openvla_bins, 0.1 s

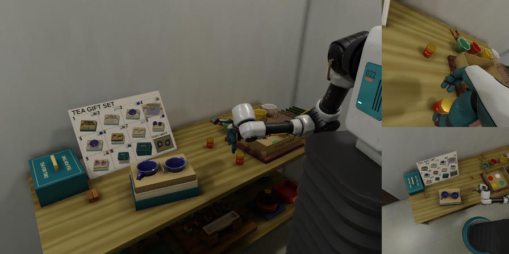R 178 84 1129, 2 89 46, -1 -46 89, 48, tips 15 16 124, 24 79 125, 6 79 125, -10 40 65, -21 39 59. Base. Camera 673, -3 -90 -43

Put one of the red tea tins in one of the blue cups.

136 130 134 128 128 128 138 128 128 128 128 128 128 128 127 128 128 128 128 128 128 128 128 128 128
